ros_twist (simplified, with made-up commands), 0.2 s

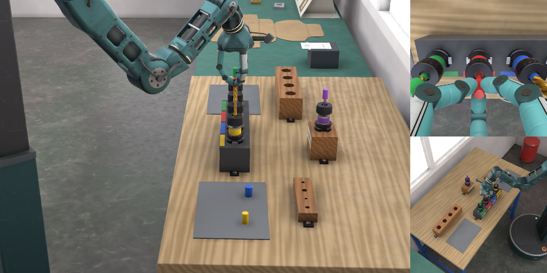R 577 23 183, 1 0 -100, -93 -38 -1, 5, tips 0 -10 152, 10 6 152, -10 6 152. Base. Camera -518 -1400 849, 52 74 -42, 82 -57 -1

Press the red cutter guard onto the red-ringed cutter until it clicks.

twist: {linear: {x: 0.000, y: 0.000, z: -0.025}, angular: {x: -0.01, y: 0.01, z: 0.00}}
gripper: {position: 0.037}
thumb: {thumb_x: 0.000, thumb_y: 0.025, thumb_z: -0.021}
index: {index_x: -0.025, index_y: -0.015, index_z: -0.039}
middle: {middle_x: 0.026, middle_y: -0.013, middle_z: -0.039}
cmd_vel: {linear: {x: 0.000, y: 0.000}, angular: {z: 0.00}}
